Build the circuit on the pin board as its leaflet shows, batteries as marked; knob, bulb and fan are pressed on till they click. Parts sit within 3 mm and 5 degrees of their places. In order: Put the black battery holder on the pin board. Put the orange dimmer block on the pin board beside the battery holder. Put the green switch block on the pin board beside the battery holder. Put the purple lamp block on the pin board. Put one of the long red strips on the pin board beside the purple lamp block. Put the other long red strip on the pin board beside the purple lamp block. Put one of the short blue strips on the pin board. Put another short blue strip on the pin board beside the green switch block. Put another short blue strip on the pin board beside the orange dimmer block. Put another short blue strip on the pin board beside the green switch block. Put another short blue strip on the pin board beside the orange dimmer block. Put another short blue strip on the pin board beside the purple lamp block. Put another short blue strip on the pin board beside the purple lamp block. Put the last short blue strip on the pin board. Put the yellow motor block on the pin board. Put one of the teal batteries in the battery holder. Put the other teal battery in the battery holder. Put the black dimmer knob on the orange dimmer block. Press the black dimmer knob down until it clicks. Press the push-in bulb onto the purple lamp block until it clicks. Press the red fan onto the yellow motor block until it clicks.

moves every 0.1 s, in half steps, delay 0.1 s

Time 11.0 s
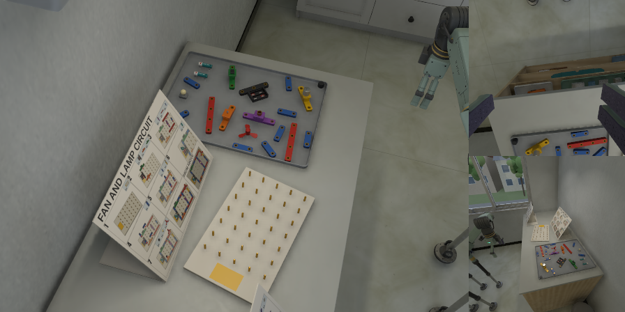C555 R644751484500600500460500409120e654718398

hold
B503500501
B512502503
B524504506
B536505510
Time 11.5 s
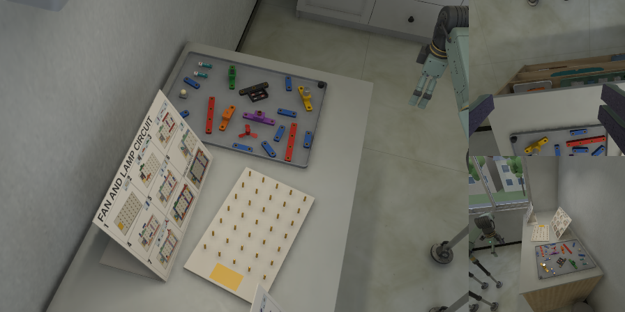C555 R641751484500600500460500408120e652718399

B546506513
B555508515
B560509516
B562510517
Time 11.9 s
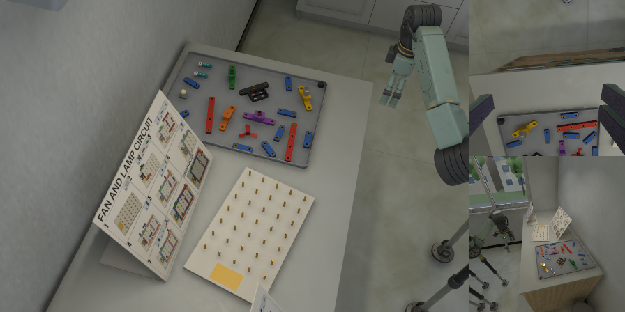C555 R617751484500600500464500407120e635718399

B565510518
B563509517
B561509517
B554508515
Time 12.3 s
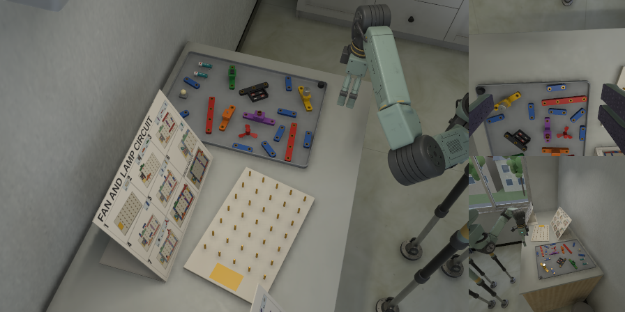C555 R587751483500600500469500405120e609718399

B547507513
B536505510
B526504507
B514502504
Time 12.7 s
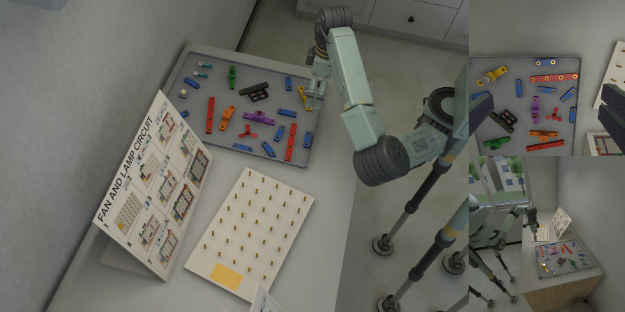C555 R567751481500600500472500404120e590718398

hold
hold
R480508493500472500460 B500500500
R455520484500442500460
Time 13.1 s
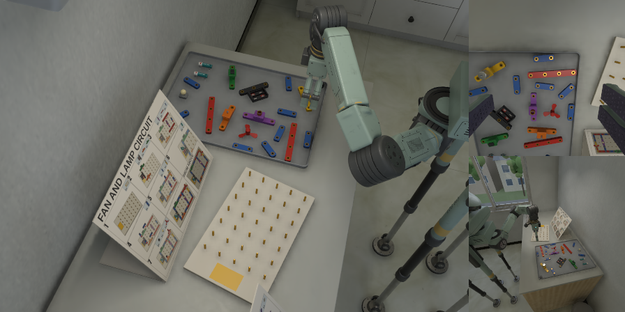C555 R564751481500600500475500403120e587718398

R444524483500432500460
R449522484500432500460e503498497
R449522486500432500466e492512500
R446526489500432502500
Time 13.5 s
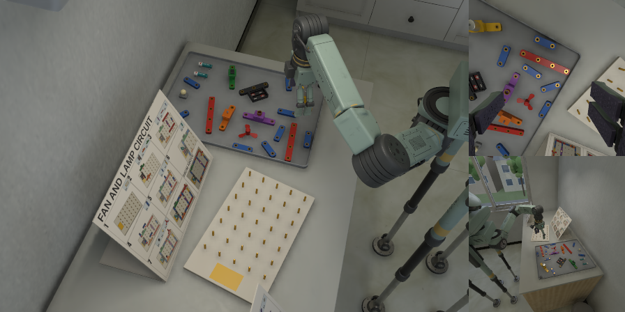C555 R553756477501600500525500403097e588716397

R447526492500434502500e487510507
R450526496500432502500e480518509
R449530502500432500500e481510515
R450532508500432500500e484498520
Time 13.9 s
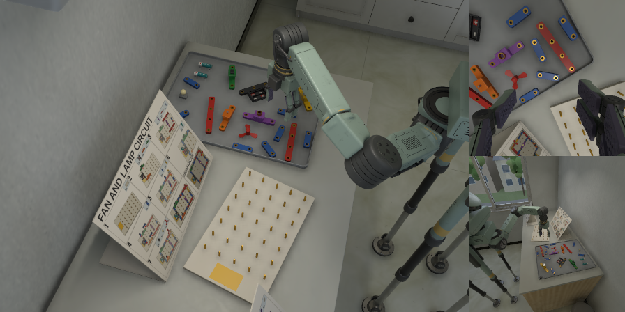C555 R541762476501600500569500428076e585719398

R454530515499432502500e472518521
R458532523499432502500e469520524
R464534529500434500500
R467532535500432502500
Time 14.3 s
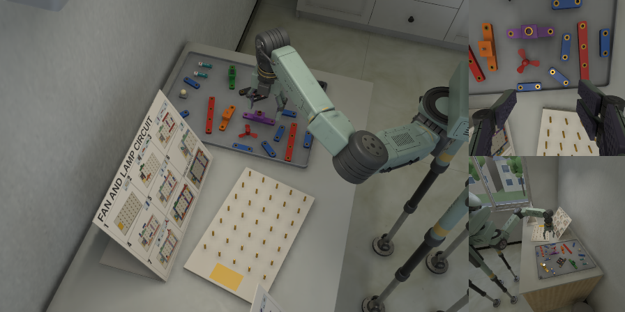C555 R531769479501600500596499471076e580722403

R473530542500432502500e469520534
R480530544500434502500e467526535
R485530547500434500500
R490526550500432500500
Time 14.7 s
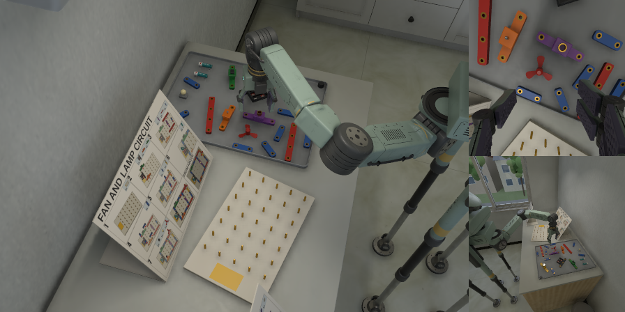C555 R526776488500600500598500522076e573725411

R492524553500432502500e474518537
R495524555500432502500e474522537
R499524554500432500500e481508540
R503522553500432500500
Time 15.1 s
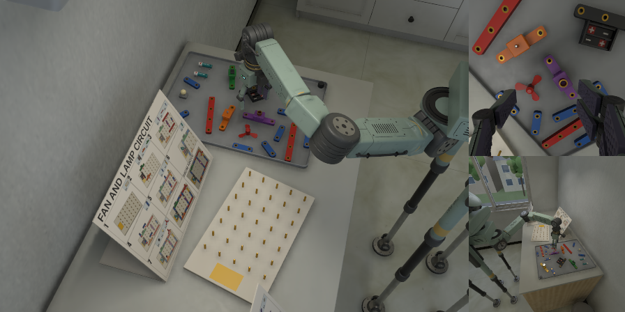C555 R524782500500600500574500567076e568727420

R505520554500432502500
R506518556500434502500e483510541
R508518558500432500500e481520542
R507520556500430500500e486512543
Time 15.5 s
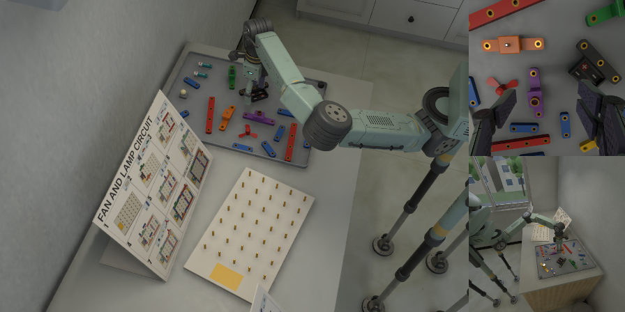C555 R525786512500600500532500595076e565727429

R509518555500432502500e490502544
R510516557500432502500
R509518555502432500500
R508516551502434500500
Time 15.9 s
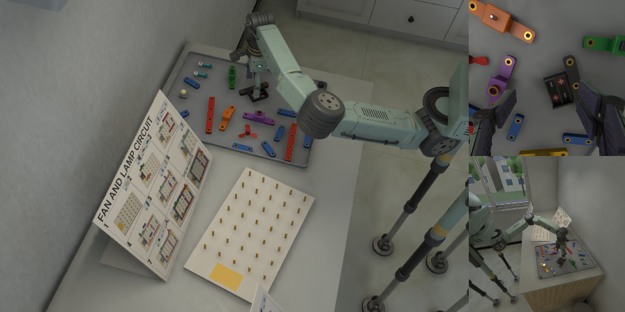C555 R527790524500600500482500598076e562728440

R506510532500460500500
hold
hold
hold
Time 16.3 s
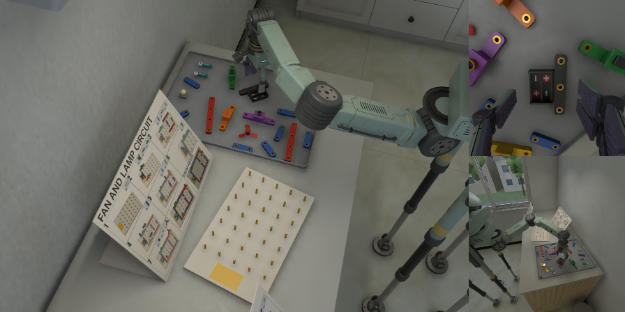C555 R528792530500600500458501591076e561728446

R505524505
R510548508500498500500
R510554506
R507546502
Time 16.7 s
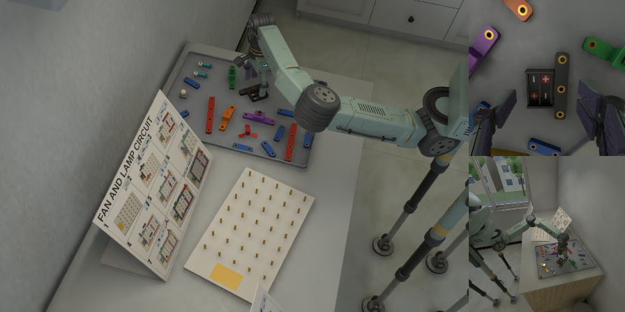C555 R529798531500600500458501591076e561730446

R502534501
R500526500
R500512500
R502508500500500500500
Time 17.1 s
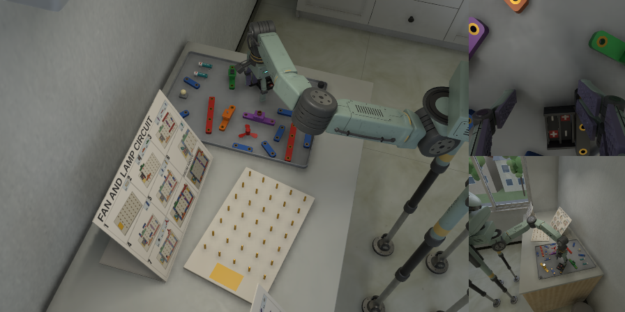C555 R530804531500600500458500591076e560733446

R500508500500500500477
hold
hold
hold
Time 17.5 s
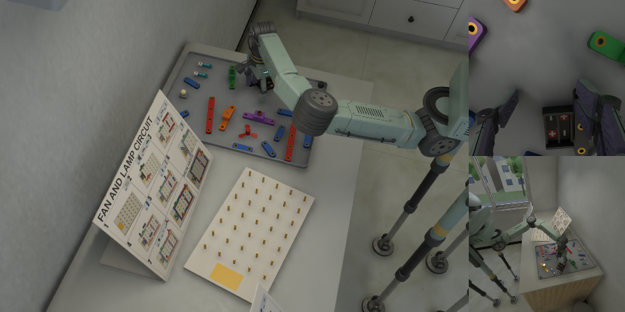C555 R530804532499600502458498591068e560734446

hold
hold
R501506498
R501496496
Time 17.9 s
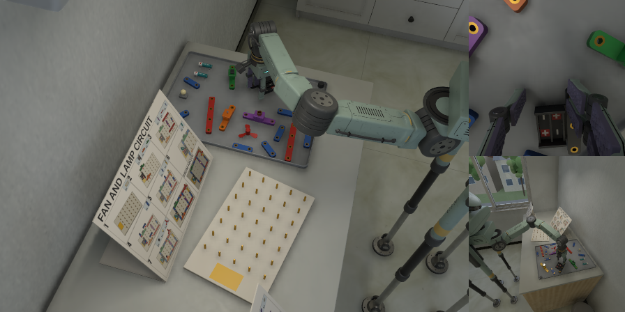C555 R530804532499600502458498591053e560733445

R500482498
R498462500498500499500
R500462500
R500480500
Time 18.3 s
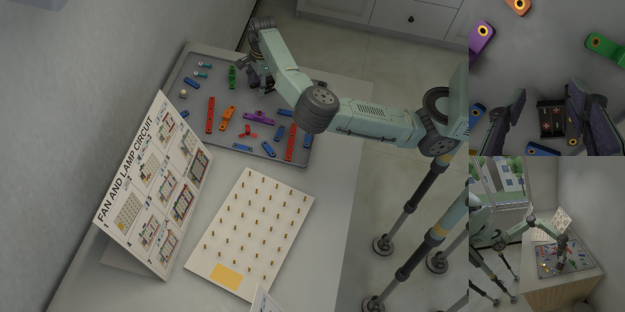C555 R530799531500600500458500591053e560731446

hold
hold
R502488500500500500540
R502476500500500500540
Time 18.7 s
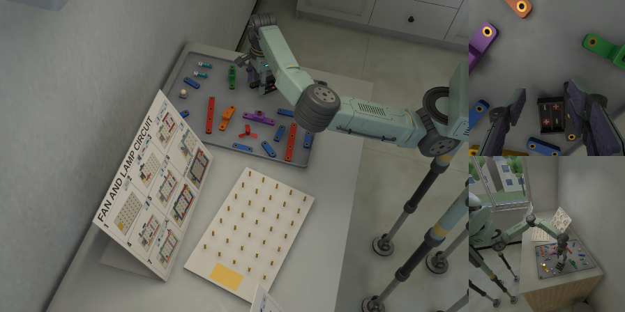C555 R530797531500600500458500591053e561730446

R500480500500500500540
R498494500500500500537
hold
hold
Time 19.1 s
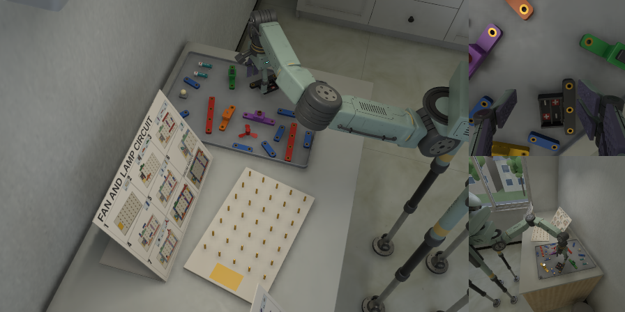C555 R530794531500600500458500591080e561729446

hold
hold
hold
R516510517500496500480
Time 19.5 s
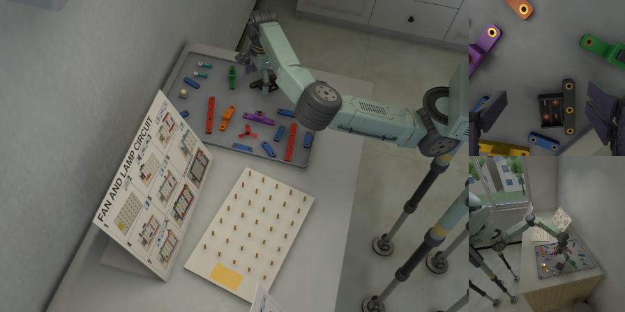C555 R530794531500600500458500591096e561729446

R532520531500492500500
R539526540500490500500
R534526537500490500500
R525528527500494500500
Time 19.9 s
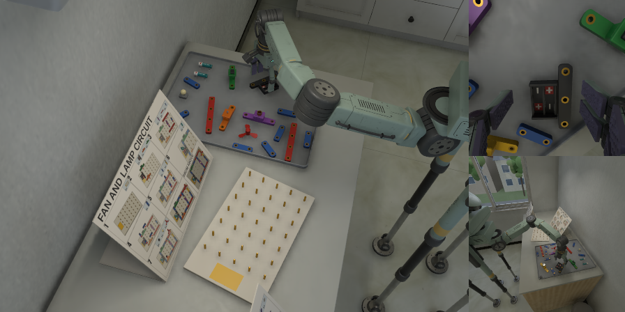C555 R536798538500600500452500588080e561729450

R516532517500496500500
R508528506
R502522501
R500512500
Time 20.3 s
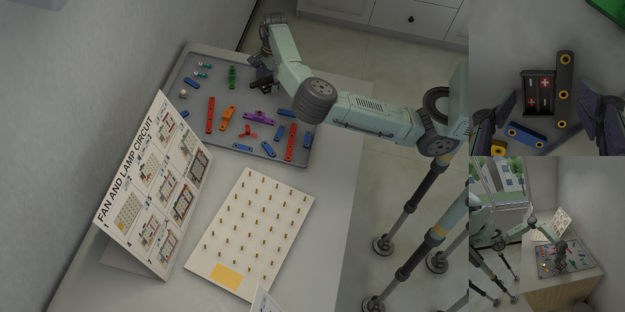C555 R539804541500600500450500587076e560732454

hold
hold
R500500498500500500477
hold
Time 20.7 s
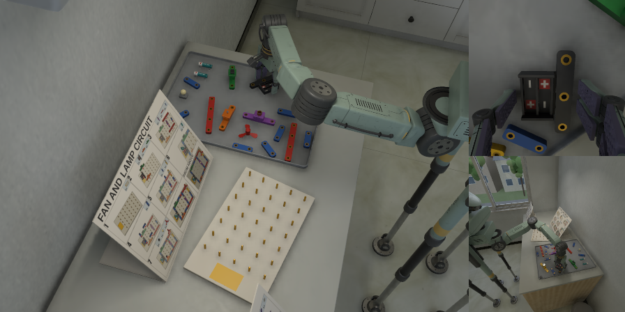C555 R539806541500600500450500587076e560732454

hold
hold
hold
hold
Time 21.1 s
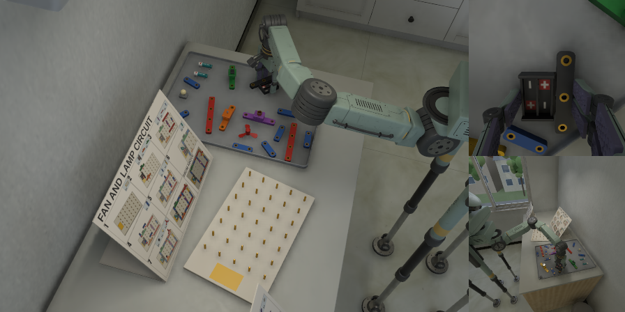C555 R539806541500600500450500587062e560732453

hold
hold
R500498500
R500488500
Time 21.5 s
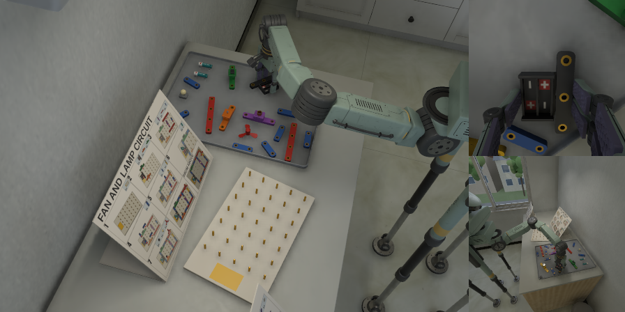C555 R539806541500600500450500587061e560732453

R500478500
R500466500
R500458502
R500470502
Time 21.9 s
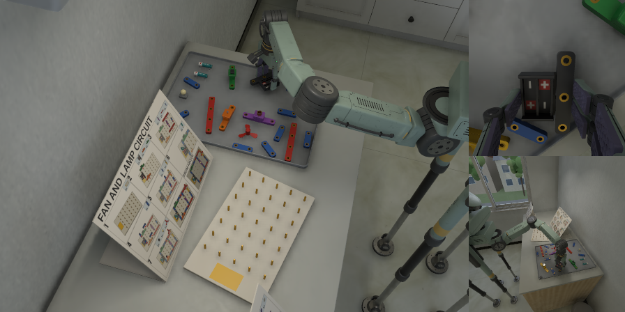C555 R539800541500600500450500587061e560730453

hold
hold
hold
R495480481
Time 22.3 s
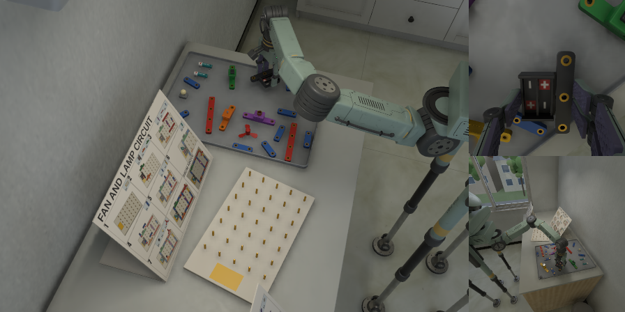C555 R539797541500600500450500587061e561729453

R492464459500502500500e500502459
R487466429500510500500e499514430
R483486407500516500500e504514415
R481494398500518498500e514502406
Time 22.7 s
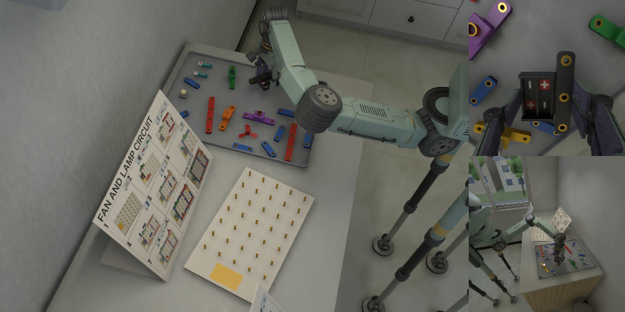C555 R537792530500600500454499589061e561729445

R482496391500518498500e520500406
R482498393498518500500e524502412
R480498392498520500500
R481498396498520499500
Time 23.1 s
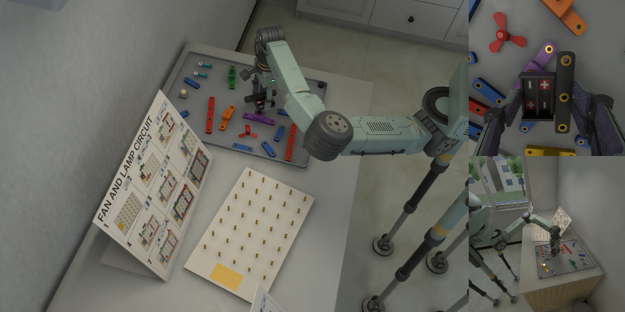C555 R533791507499600501467499594061e565730424

R482498393500518498500
R482498393500518500500
R480498394500518500500
R481498396498518500500
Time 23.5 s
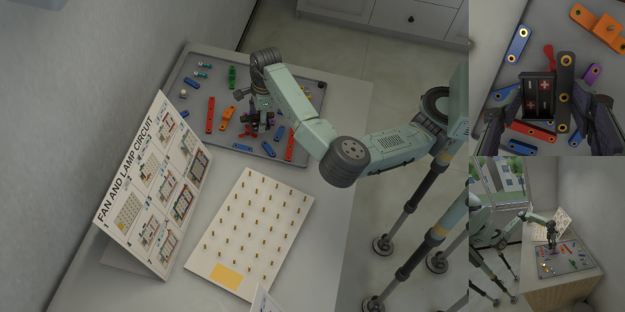C555 R529790484500600501481499598061e573731406

R480498392498520500500
R480498394500520500500
R480498394500518498500
R480498394498518500500e545500456
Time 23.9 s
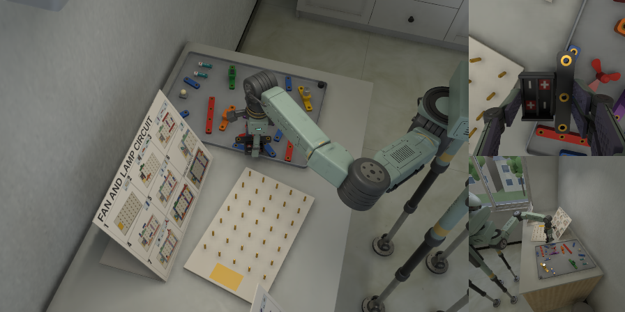C555 R525790460500600501495499600061e583734393

R481498396498518500500
R482496393498520500500
R483498395500520500500
R481498396500518500500
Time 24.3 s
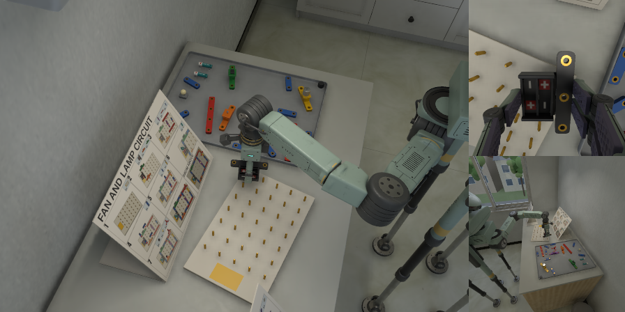C555 R521789437500600500510500600061e592735384

R481498396498518500500
R480498394498518500500
R482498391498518500500
R482498393500520500500
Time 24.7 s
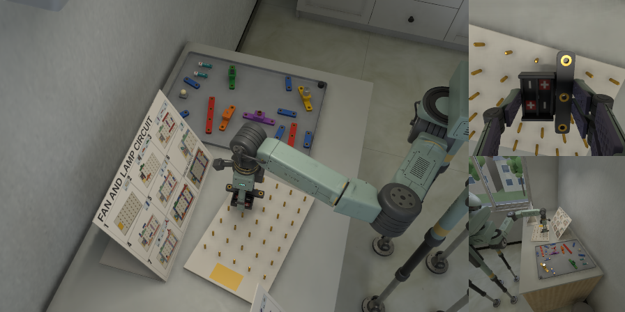C555 R517789414500600500523500597061e599737378

R481498396498520500500
R481498396498518500500
R481498396498518500500
R480500394498520500500
